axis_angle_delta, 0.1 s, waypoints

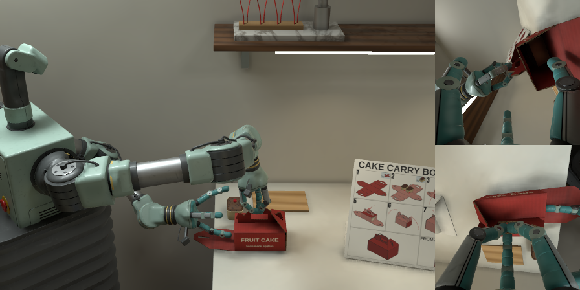R 595 -288 125, 12 -15 -98, -16 97 -17, 0, tips 0 -6 145, 7 2 144, -9 5 145. L 516 -217 107, 67 -73 15, 9 -12 -99, 142, tips 0 82 146, 71 -41 147, -71 -41 146. Base. Camera -366 -1282 1102, 55 68 -48, 78 -63 0

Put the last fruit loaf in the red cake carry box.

right position: 0.0 0.0 0.1; rotation: -0.58 -0.81 -0.03 0.2; gripper: 0.4; thumb: 0.0 1.5 -0.9; index: -1.6 -0.8 -1.1; middle: 1.9 -1.3 -1.4
left position: -0.8 2.9 -0.5; rotation: -0.49 0.86 0.12 15.3; gripper: 14.2; thumb: 0.0 0.0 0.1; index: 0.0 0.0 0.0; middle: 0.0 0.0 0.0
base: 0.0 0.0 0.0
